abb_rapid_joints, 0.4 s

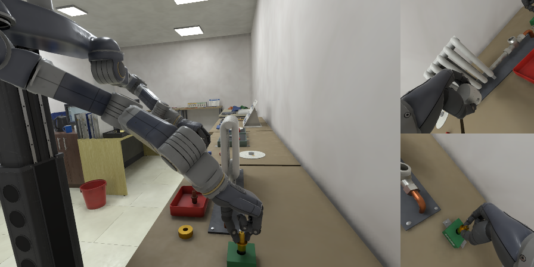R joints -44 60 97 76 -26 -59 -71, 582 -149 69, 0 0 -100, 94 34 0, 1, tips 15 36 125, 16 59 126, 7 44 70, -9 40 62, -21 40 56. L joints 96 79 -132 122 -12 -32 76, 411 303 150, 33 9 -94, -93 19 -31, 40, tips 15 -19 124, 24 -74 126, 6 -74 125, -10 -43 56, -22 -42 51. Torso joints 715. Base. Camera 588 -560 375, -19 96 -19, 98 19 -6
T_ROB_R: MoveAbsJ [-44.4,59.8,97.3,75.6,-25.9,-59.2,-70.6], vmax, fine, tool0;
T_ROB_R: g_MoveTo 0.6;
T_ROB_R: Set_thumb [15.0,35.9,124.6];
T_ROB_R: Set_index [15.7,58.9,125.7];
T_ROB_R: Set_middle [6.5,44.0,70.0];
T_ROB_R: Set_ring [-9.5,40.3,61.8];
T_ROB_R: Set_little [-20.7,39.8,55.7];
T_ROB_L: MoveAbsJ [95.8,78.5,-131.9,121.6,-12.4,-31.6,76.3], vmax, fine, tool0;
T_ROB_L: g_MoveTo 40.1;
T_ROB_L: Set_thumb [15.2,-18.7,124.3];
T_ROB_L: Set_index [24.4,-74.1,125.8];
T_ROB_L: Set_middle [5.9,-73.6,125.2];
T_ROB_L: Set_ring [-10.2,-42.7,55.6];
T_ROB_L: Set_little [-21.9,-41.6,51.0];
Set_torso [715.4];
Set_base [0.0,0.0,0.0];

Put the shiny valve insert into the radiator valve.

T_ROB_R: MoveAbsJ [-44.7,61.6,97.5,77.3,-27.6,-60.5,-70.7], vmax, fine, tool0;
T_ROB_R: g_MoveTo 0.2;
T_ROB_R: Set_thumb [16.0,48.0,120.9];
T_ROB_R: Set_index [17.7,46.7,121.7];
T_ROB_R: Set_middle [6.6,44.1,65.6];
T_ROB_R: Set_ring [-9.9,40.8,57.6];
T_ROB_R: Set_little [-20.9,40.2,52.7];
T_ROB_L: MoveAbsJ [95.7,78.8,-131.7,121.8,-12.2,-31.7,76.3], vmax, fine, tool0;
T_ROB_L: g_MoveTo 25.2;
T_ROB_L: Set_thumb [18.4,-46.2,117.3];
T_ROB_L: Set_index [21.4,-60.1,122.8];
T_ROB_L: Set_middle [6.6,-61.4,121.2];
T_ROB_L: Set_ring [-10.7,-42.4,55.8];
T_ROB_L: Set_little [-21.2,-40.7,51.7];
Set_torso [714.2];
Set_base [-0.2,0.1,0.0];
